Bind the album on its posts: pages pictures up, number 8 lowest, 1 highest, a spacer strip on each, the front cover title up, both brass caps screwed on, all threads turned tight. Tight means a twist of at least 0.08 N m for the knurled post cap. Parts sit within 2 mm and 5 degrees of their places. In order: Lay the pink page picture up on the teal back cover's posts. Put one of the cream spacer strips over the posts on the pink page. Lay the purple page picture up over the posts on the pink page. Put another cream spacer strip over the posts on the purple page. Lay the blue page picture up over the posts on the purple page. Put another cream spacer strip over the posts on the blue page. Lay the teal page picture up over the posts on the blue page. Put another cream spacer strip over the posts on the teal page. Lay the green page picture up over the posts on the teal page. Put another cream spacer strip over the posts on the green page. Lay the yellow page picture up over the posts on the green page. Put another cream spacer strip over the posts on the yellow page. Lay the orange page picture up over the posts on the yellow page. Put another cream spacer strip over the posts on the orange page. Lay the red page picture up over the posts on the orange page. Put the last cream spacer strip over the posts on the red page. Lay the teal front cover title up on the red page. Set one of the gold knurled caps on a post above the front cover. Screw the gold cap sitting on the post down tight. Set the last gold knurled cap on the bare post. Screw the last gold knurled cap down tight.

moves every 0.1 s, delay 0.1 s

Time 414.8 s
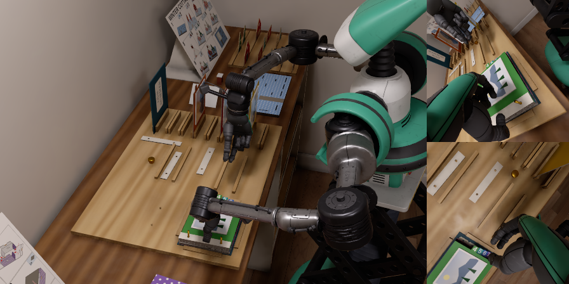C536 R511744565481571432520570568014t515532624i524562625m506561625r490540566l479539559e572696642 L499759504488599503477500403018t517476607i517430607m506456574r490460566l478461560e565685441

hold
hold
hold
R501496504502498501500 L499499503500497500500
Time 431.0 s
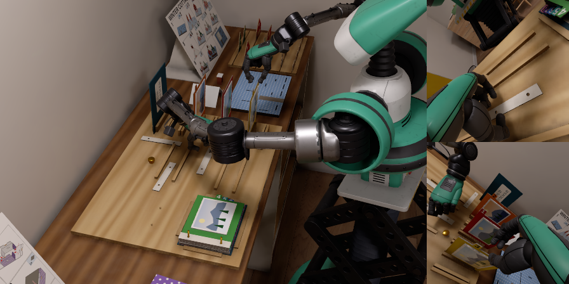C536 R535719634496600502404496528014t515532624i524562625m506561625r490540566l479539559e627681680 L495766600503598519402500518018t517476607i517430608m506456574r490460566l479461560e511704529

L503500503499508501500
L502499502500504501500
L501499500
L500500500500500500500
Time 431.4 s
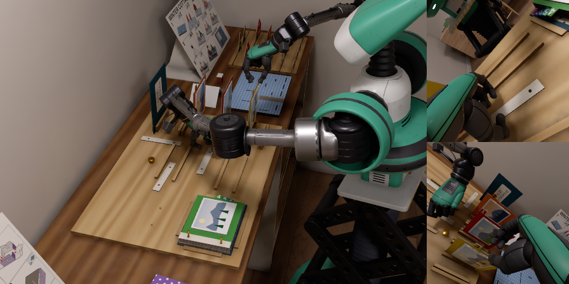C536 R535719634496600502404496528014t515532624i524562625m506561625r490540566l479539559e627681680 L496766601504598518404499528018t517476607i517430608m506456574r490460566l479461560e512703534

hold
hold
R500503500 L500502499
R500506500 L500505499
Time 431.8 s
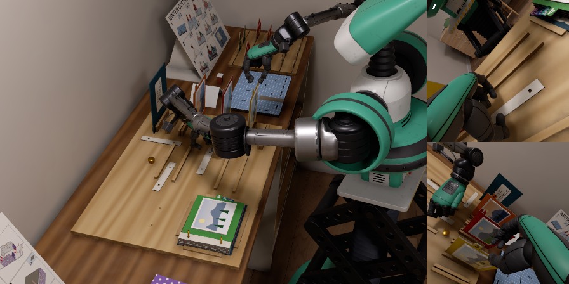C536 R535719634496600502404496528014t515532624i524562625m506561625r490540566l479539559e627681680 L496767601504598518404499528018t517476607i517430608m506456574r490460566l479461560e512704534

R499511500500500499500 L500509498499500499500
R498515500499500499500 L500512499
R498518501 L500514499
R499520501 L500513499499500500500e502503504
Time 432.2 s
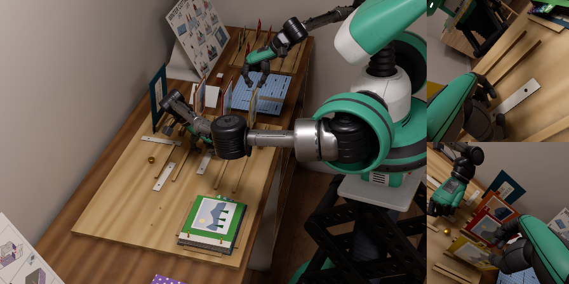C536 R534724634497600501404497528014t515532624i524562625m506561625r490540566l479539559e626683680 L496771601505598517404500528018t517476607i517430608m506456574r490460566l479461560e513705535

R499520500 L500510499e501501504
R499519500 L500507499
R499513500 L500505500
R500509500 L500504500
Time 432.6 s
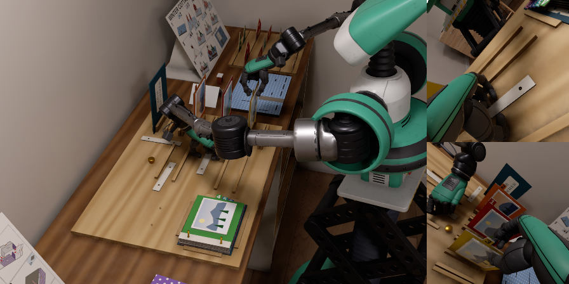C536 R534733634497600501404497528014t515532624i524562625m506561625r490540566l479539559e626686680 L496775600505599516404501528018t517476607i517430608m506456574r490460566l479461560e513707536

hold
R500501500
hold
Rt500505500i500495500m500495500 Lt501496500i501505501
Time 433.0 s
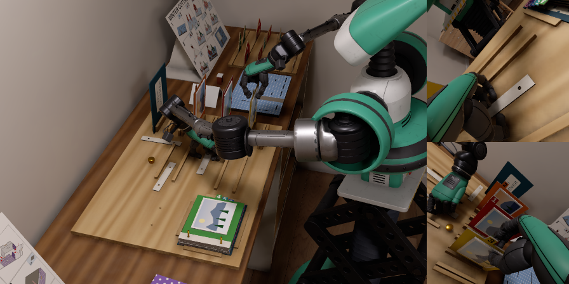C536 R534734634497600501404497528014t515532624i524562625m506561625r490540566l479539559e626687680 L496775600505599516404501528018t517476607i517430607m506456574r490460566l479461560e513707537

R500500500
Rt500505500i500495500m500495500
Rt500505500i500494500m500495500 Lt500497499i500505500
Rt500505500i500495500m500495500 Li500505500
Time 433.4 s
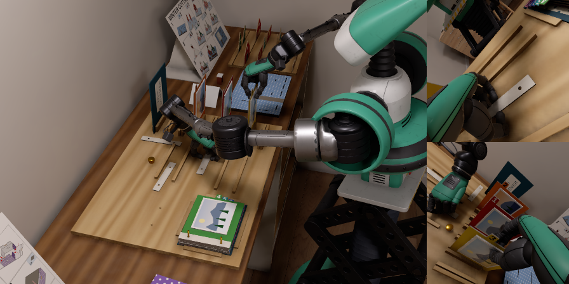C536 R534734634497600501404497528004t515537625i524556626m506556626r490540566l479539559e626687680 L496775600505599516404501528012t518472607i518435608m506456574r490460566l479461560e513707537

Rt500502499i500498499m500499499 Lt500498500i500505500
Rt501507497i499498498m500498498r500501499l500500499 Lt500501500i500500501
Rt501512495i499496498m500496497r500500497l500500497 Lt500499499i500502499m500500499l500499499
Rt501514495i498494498m499494497l501500497 Lt500496498i501505498m500500497r500500497l501499498
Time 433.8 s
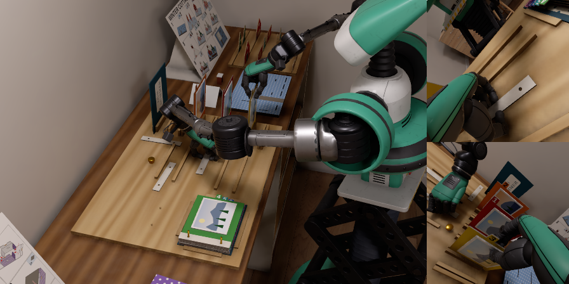C536 R534734634497600501404497528001t515538624i524555625m506555625r490540565l479539559e626687680 L496775600505599516404501528009t517471606i518438608m506456574r490460566l478461560e513707537

Rr500500497 Lt500493497i501507497l501499497
Rt501512496r500500497l501501498 Lm500500497r500500497
Rm500494497l500500498 Lm500500497r500500497l500500498
Rr500500497l500500498 Lm500500497r500500497l500500498
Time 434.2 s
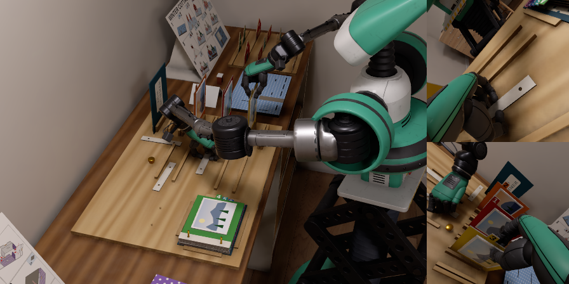C536 R534734634497600501404497528001t515539624i523555625m506555625r491540561l479540555e626687680 L496775600505599516404500528008t517470606i518437608m506456570r490460562l479460557e513707537

Rl500500498 Lm500500497r500500497l500500498
Rr500501497l500501498
R500499500 L500500499m500500497r500499497l500499498
R499498500 L500499499
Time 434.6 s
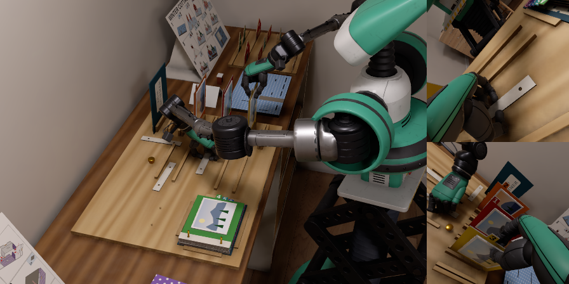C536 R534734634497600501404497528001t515539624i523555625m506555625r491540558l479540553e626687680 L496775600505599516404500528008t517470607i518437608m506456567r490460559l479460554e513707537

R498495500r499501499l500501498 L500496499500499500500m500500497l500499498
R498490500 L500492498t500495497i501507497m500499498r499499499l500499498
R499485498499500500500e497491498 L499488491500496500500t500498498i501505498
R498481493498500501500r500502499 L498486480501492500500t500498499m500499500r500499500
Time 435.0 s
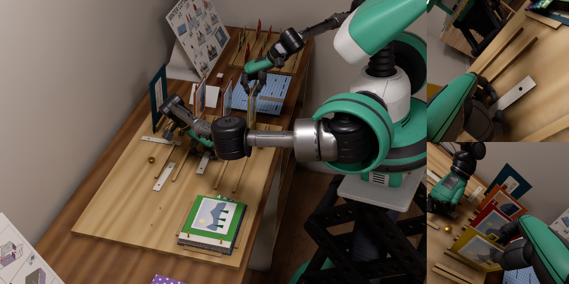C536 R533732634497600501404497528001t515539624i523555625m506555625r490541557l478542551e626686680 L496773600505599516404500527009t517470607i518437608m506456563r490458557l478459551e513706535

R496481483495500502500 L496484467501487500500m500500501l501500501
R493483470491500502500 L494482457502483501500m500500502r500500501
R490486459487500503500 L493482452502481501500t500497498e496488431
R488488453485500504500 L494483450502480500500i501506498m501500500e503487433
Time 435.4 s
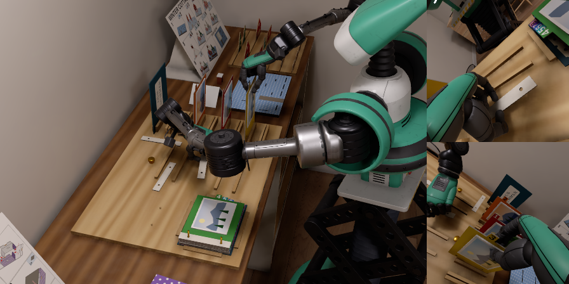C536 R531724625495600492404497528000t515539624i523555626m506555625r490543556l478542551e623684680 L494767586500598519400498507009t518470607i518438608m506455565r490458558l479458552e509704516

R488489452485501504500 L494485451502480500500t500496497i501506497m500500499r500499499l500500499
R489489455485502502500 L494487451502480500500t500497498m500500498
R491491461485504499500e475500491 L494491451502480500500t500498498i501504498m500500499
R493492468486506496500e477497490 L494492451502480500500m500500501r500500501l500500501
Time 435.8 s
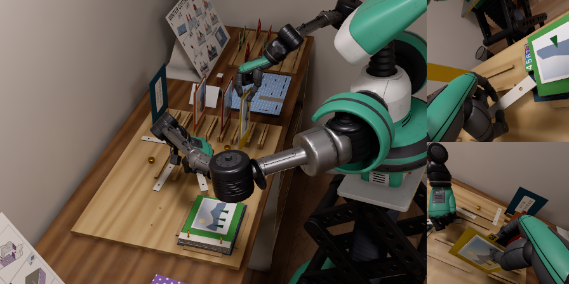C536 R525720605490595471405500530000t515539624i523555626m506555625r490543556l478542551e612684677 L491761565493598520402498478009t518470607i518438608m506455564r490457557l478458551e512699489

R494494474487509493500 L494493451501481500500
R494497478487510491500 L494493450501481500500i500504498m500500502l500501501
R494502480487510490500 L494494450501480500500
R493506480487510489500 L493493451502480501500
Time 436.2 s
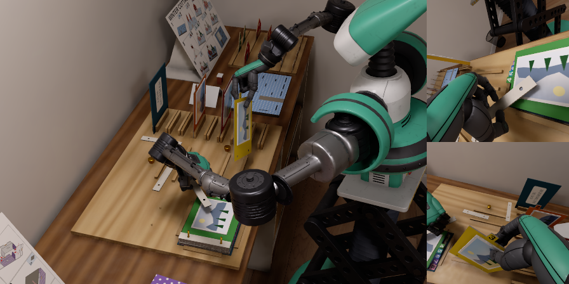C536 R523718594495589454410516541000t515539624i523555626m506555625r490543556l478542551e603683673 L488758545487597520413498451009t518470607i518438608m507455565r490458558l478459553e523696468

R493508480488510489500 L493493451501480501500i501505498
R492509480488510489500 L493493451501481501500t499497498m500500499
R492509480488511489500 L493493451501481501500t499496498i501506497r500500499l501499499
R492509480488511489500 L494493451501480500500t499497498m500500498
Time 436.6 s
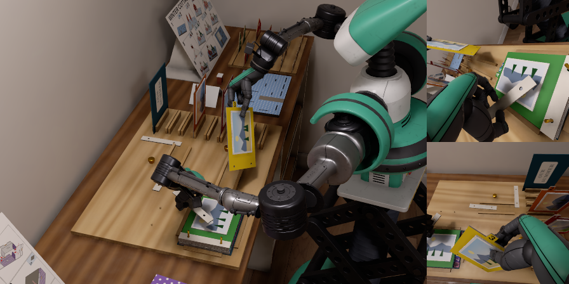C536 R520721585501580439421538548000t515539624i523555626m506555625r490543556l478542551e595686668 L485755524480596517430498429009t518470607i518438608m507455565r490458558l478459553e537692454

R493509480488510490500 L494494451501480500500t500498498i501504498m500500499e533492481
R493509480488510490500 L493493452501480501500m500500501l500500501e533493484
R493509480487511490500e488508490 L493493453502481502500i501505498r500500501e530495486
R493509480487511490500 L494494454501482501500
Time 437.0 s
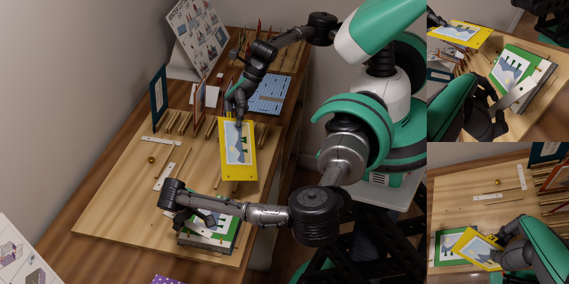C536 R517725576502568426436557551000t515539624i523555626m506554625r490543556l478542551e588690663 L482752504475596512453499412009t518470607i518437608m507455565r490458557l478459552e551688445

R493509480488511489500 L494495462501484501500
R494509480488510489500 L496496473500488501500
R493508480488510490500 L498498484500493500500
R494509480488511490500
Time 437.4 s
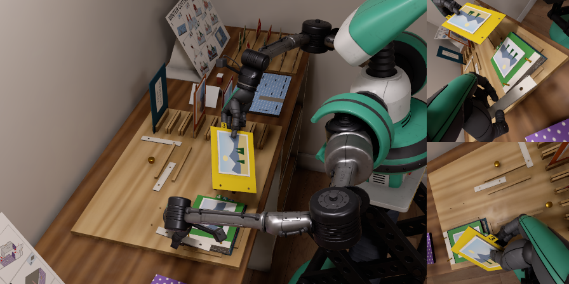C536 R514728567499553415454575548001t515539624i523555626m506554625r490543556l478542551e584695659 L480751490471595508472500404009t518470607i518437608m507455565r490458558l478459553e560686442

R494509480487511490500 L500499499500500500500
R494509479487511490500
R494509479488510490500
R494509479488510489500 L500500500
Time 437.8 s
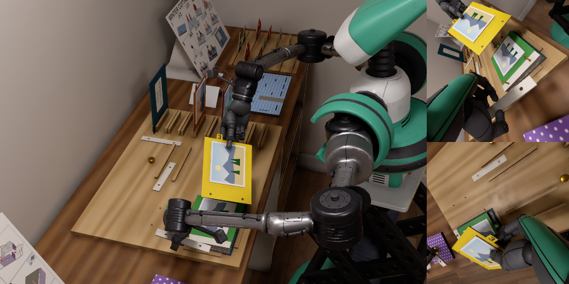C536 R511731558492538408472588539001t515539624i523555626m506554625r490543556l478542551e581701654 L480750489471595508473500404009t518470607i518437608m507455565r490458558l478459553e561686442

R494511479488511489500
R493514479488511490500
R494518480488510490500e498517488
R495521480488509491500e499518488
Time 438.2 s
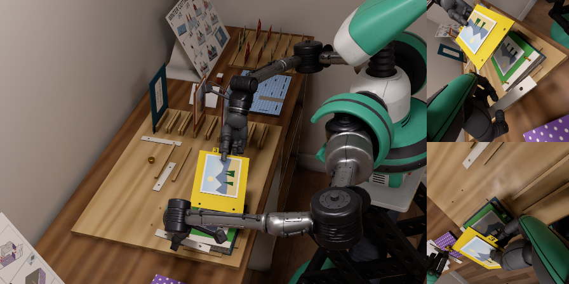C536 R508736549482524404491596525001t515539624i523555626m506554625r490543556l478542551e578708649 L479750489471595508473500404009t518470607i518437608m507455565r490458558l478459553e561686442

R496524483490508492500
R497528487494506494500
R498525492497504497500
R499518496
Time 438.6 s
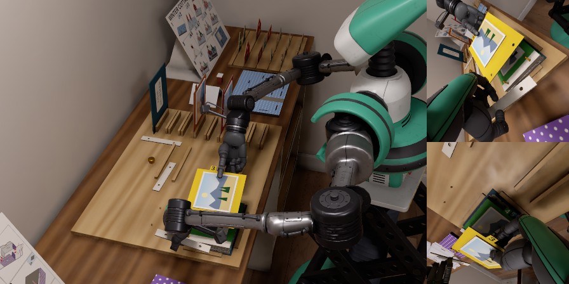C536 R506746542475515404504599514001t515539624i523555626m506554625r490543556l478542551e578716644 L479751489471595508473500404009t518470607i518437608m507455565r490458558l478459553e561685442

R500511499
hold
hold
hold
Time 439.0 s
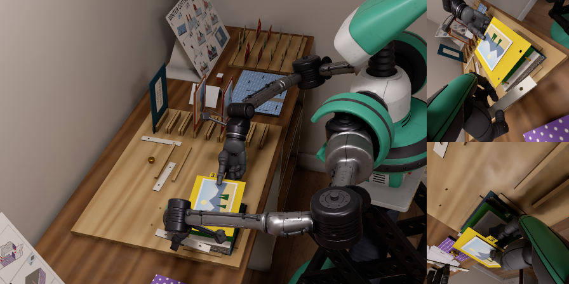C536 R505751542474514405504599514001t515539624i523555626m506554625r490543556l478542551e579719642 L479750489471595508473500404009t518470607i518437608m507455565r490458558l478459553e561685442

hold
R500501500i499493497m499495498
R500502500499501501500
R500503500
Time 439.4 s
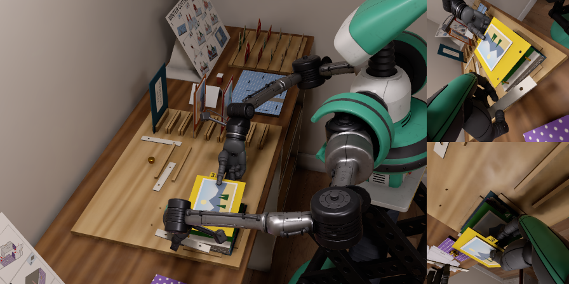C536 R505751542474514405504599514001t515539624i523554625m506555625r490543556l478542551e579719642 L479750489471595508473500404009t518470607i518437608m507455565r490458558l478459553e561685442

R500504500500502501500
R499504500
R500503500501501501500 Lt499499499l501501501
hold
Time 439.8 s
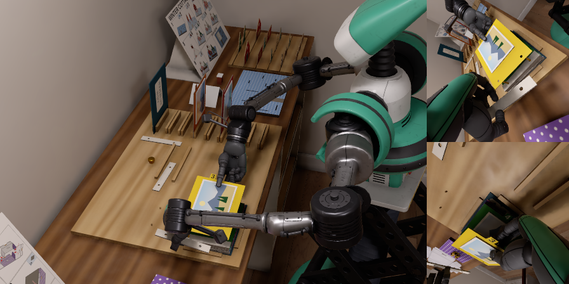C536 R505752542471514405503599513001t515539624i524554625m505555625r490543556l478542551e579720642 L479750489471595508473500404009t518470607i518437608m507455565r490458558l478459553e561685442

hold
hold
R500498500
R500495500
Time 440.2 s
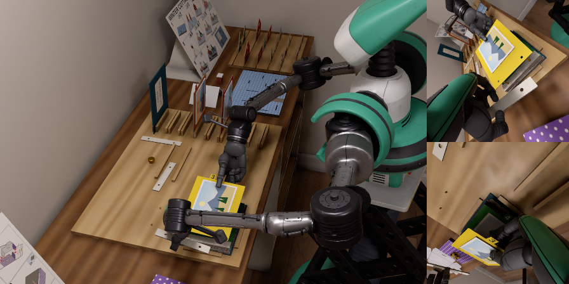C536 R505753542471514405502599514001t515539624i524554625m505555625r490543556l478542551e579719643 L479750489471595508473500404009t518471607i518438608m507455565r490458558l479460553e561685442

R500492500499500500500
R500491500499499499500
R500494500499499498500
R500497499499499498500
